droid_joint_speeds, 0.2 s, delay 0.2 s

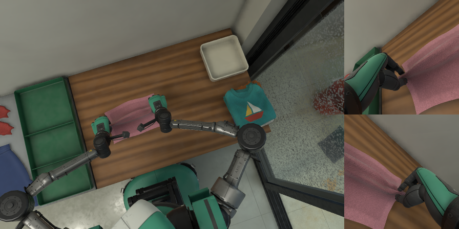R joints 106 52 -113 116 42 -58 81, 541 -150 56, 8 0 -100, 100 4 8, 3, tips 14 29 124, 17 49 125, 6 45 63, -10 43 56, -22 41 51. L joints 108 39 -115 116 43 -67 95, 525 86 55, 7 0 -100, -100 -4 -7, 0, tips 14 -34 125, 17 -51 126, 6 -45 63, -10 -43 56, -22 -42 51. Torso joints 203. Base. Camera 301 -155 1164, 16 -5 -99, -32 -95 0

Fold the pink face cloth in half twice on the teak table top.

[0.18, 0.05, -0.05, 0.11, -0.31, 0.01, 0.21, 1.00, 0.000, 0.000, 0.000, 0.000, 0.000, 0.000, 0.000, 0.000, 0.000, 0.000, 0.000, 0.000, 0.000, 0.000, 0.000, 0.10, 0.06, 0.05, 0.10, -0.29, -0.10, 0.10, 1.00, 0.000, 0.000, 0.000, 0.000, 0.000, 0.000, 0.000, 0.000, 0.000, 0.000, 0.000, 0.000, 0.000, 0.000, 0.000, -0.001, 0.000, 0.000, 0.00]
